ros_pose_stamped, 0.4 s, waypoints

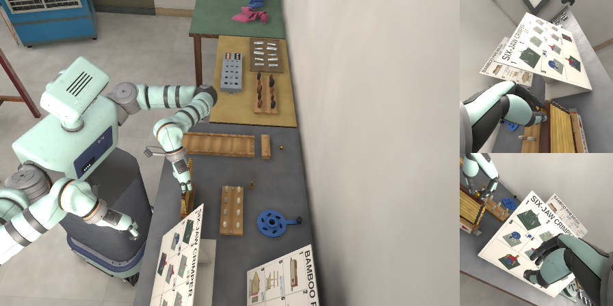R 448 -203 238, 0 0 -100, 98 19 0, 19, tips 12 24 104, 18 55 105, 3 56 105. L 487 26 177, 0 0 -100, -86 51 0, 5, tips 13 -31 105, 19 -50 107, 3 -46 105. Base. Camera 832 -416 1063, -24 57 -78, 90 44 5
right_pose: {position: {x: 0.4479, y: -0.2031, z: 0.2381}, orientation: {x: 0.637, y: 0.771, z: -0.001, w: 0.001}}
right_gripper: {position: 0.0191}
right_thumb: {thumb_x: 0.0122, thumb_y: 0.0236, thumb_z: 0.1042}
right_index: {index_x: 0.0177, index_y: 0.0550, index_z: 0.1054}
right_middle: {middle_x: 0.0029, middle_y: 0.0556, middle_z: 0.1049}
left_pose: {position: {x: 0.4869, y: 0.0258, z: 0.1772}, orientation: {x: 0.493, y: -0.870, z: -0.002, w: 0.001}}
left_gripper: {position: 0.0045}
left_thumb: {thumb_x: 0.0129, thumb_y: -0.0311, thumb_z: 0.1053}
left_index: {index_x: 0.0188, index_y: -0.0501, index_z: 0.1067}
left_middle: {middle_x: 0.0033, middle_y: -0.0463, middle_z: 0.1052}
base: {forward: 0.0000, left: 0.0000, turn_left: 0.000}

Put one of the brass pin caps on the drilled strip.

right_pose: {position: {x: 0.4472, y: -0.2022, z: 0.2378}, orientation: {x: 0.637, y: 0.771, z: -0.001, w: 0.001}}
right_gripper: {position: 0.0184}
right_thumb: {thumb_x: 0.0124, thumb_y: 0.0239, thumb_z: 0.1042}
right_index: {index_x: 0.0177, index_y: 0.0548, index_z: 0.1053}
right_middle: {middle_x: 0.0029, middle_y: 0.0552, middle_z: 0.1048}
left_pose: {position: {x: 0.4872, y: 0.0262, z: 0.1766}, orientation: {x: 0.493, y: -0.870, z: 0.002, w: -0.001}}
left_gripper: {position: 0.0123}
left_thumb: {thumb_x: 0.0128, thumb_y: -0.0258, thumb_z: 0.1049}
left_index: {index_x: 0.0181, index_y: -0.0550, index_z: 0.1063}
left_middle: {middle_x: 0.0033, middle_y: -0.0520, middle_z: 0.1051}
base: {forward: 0.0000, left: 0.0003, turn_left: -0.001}
